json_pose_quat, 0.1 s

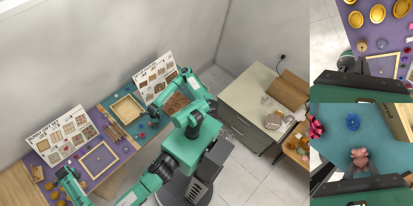R 424 -101 17, -1 -1 -100, 79 -62 -1, 41. L 493 578 123, -8 -12 -99, 87 -50 -1, 2. Base. Camera -147 519 1630, 36 -40 -84, -77 -64 -2
{"right": {"position": [0.424, -0.101, 0.017], "rotation": [0.001, -0.899, -0.438, 0.008], "gripper": 0.041}, "left": {"position": [0.493, 0.578, 0.123], "rotation": [0.032, 0.862, 0.501, -0.065], "gripper": 0.002}, "base": [0.000, 0.000, 0.000]}

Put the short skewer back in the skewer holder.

{"right": {"position": [0.423, -0.101, 0.016], "rotation": [0.001, -0.899, -0.438, 0.009], "gripper": 0.031}, "left": {"position": [0.493, 0.579, 0.109], "gripper": 0.000}}
